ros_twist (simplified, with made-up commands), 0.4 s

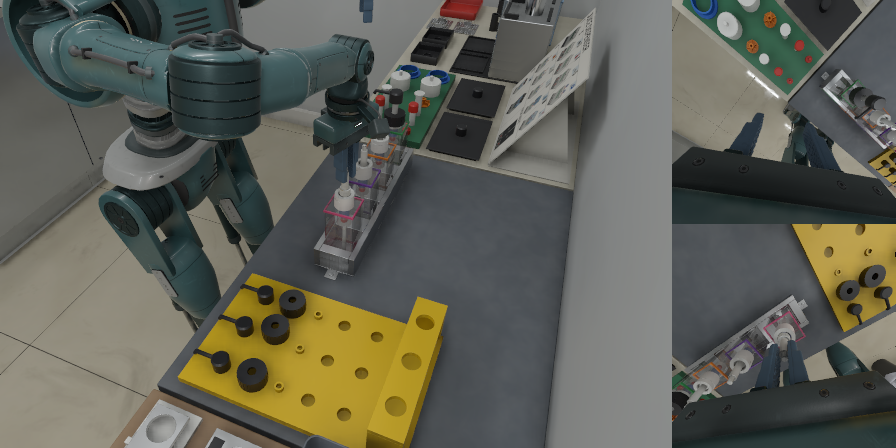R 371 -31 208, -1 0 -100, -35 -94 0, 12. L 239 419 316, 1 1 -100, 47 -89 0, 56. Base. Camera 629 -689 740, -28 68 -68, 92 39 0

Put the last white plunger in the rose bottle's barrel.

right_twist: {linear: {x: 0.000, y: -0.001, z: -0.041}, angular: {x: 0.00, y: 0.00, z: 0.00}}
right_gripper: {position: 0.008}
left_twist: {linear: {x: 0.000, y: 0.000, z: 0.000}, angular: {x: 0.00, y: 0.00, z: 0.00}}
left_gripper: {position: 0.056}
cmd_vel: {linear: {x: 0.000, y: 0.000}, angular: {z: 0.000}}
